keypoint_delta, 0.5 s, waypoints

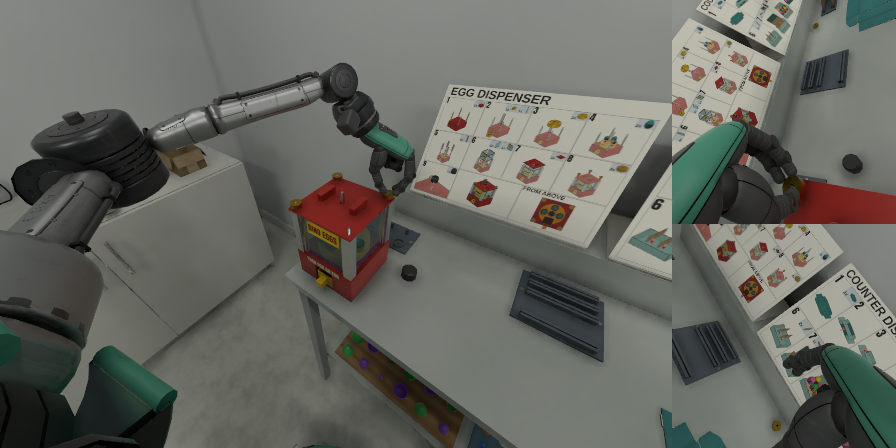R 570 221 97, -1 100 0, 16 1 99, 96, tips 15 -12 123, 24 106 124, 6 106 126, -10 41 66, -22 39 60. L 99 278 433, 0 100 2, -100 -1 3, 11, tips 15 -34 123, 23 -60 124, 6 -61 124, -10 -41 57, -21 -40 52. Base. Head 25 34. Camera 1309, -3 65 76, 100 5 0

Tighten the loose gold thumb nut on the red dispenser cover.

R501502501501499504499499495t500500500i500500500m500500500r500500499l500500500 L501504498517500531488501470t500501500i500497501m500498501r499500505l501500503 B500500500 E499500
